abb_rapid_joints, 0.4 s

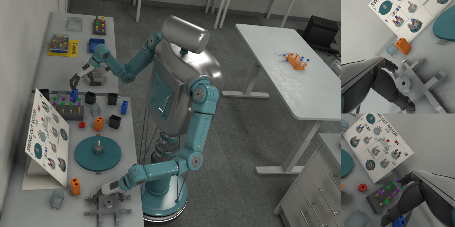R joints 23 20 -1 127 20 -107 13, 449 -273 207, 0 0 -100, 100 0 0, 96, tips 15 -12 123, 21 106 124, 4 106 125. L joints 24 30 -3 82 44 -67 -22, 531 363 54, 0 0 -100, -94 33 0, 96, tips 15 11 123, 21 -105 124, 4 -105 125. Torso joints 404. Base. Camera 894 1137 1329, -46 -61 -64, -87 47 18
T_ROB_R: MoveAbsJ [23.0,20.0,-1.2,127.2,19.5,-107.3,13.5], vmax, fine, tool0;
T_ROB_R: g_MoveTo 96.0;
T_ROB_R: Set_thumb [15.0,-12.0,123.1];
T_ROB_R: Set_index [21.2,105.6,124.3];
T_ROB_R: Set_middle [4.1,106.3,125.3];
T_ROB_L: MoveAbsJ [23.8,30.3,-3.4,81.7,43.7,-66.5,-22.1], vmax, fine, tool0;
T_ROB_L: g_MoveTo 96.0;
T_ROB_L: Set_thumb [15.2,10.9,123.1];
T_ROB_L: Set_index [21.2,-104.6,124.3];
T_ROB_L: Set_middle [4.1,-105.4,125.3];
Set_torso [403.5];
Set_base [0.0,0.0,0.0];

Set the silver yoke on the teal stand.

T_ROB_L: MoveAbsJ [23.3,28.7,-4.3,76.4,43.8,-61.4,-25.5], vmax, fine, tool0;
T_ROB_L: g_MoveTo 78.9;
T_ROB_L: Set_thumb [15.4,-1.0,124.0];
T_ROB_L: Set_index [21.1,-92.0,125.2];
T_ROB_L: Set_middle [4.2,-96.4,125.3];
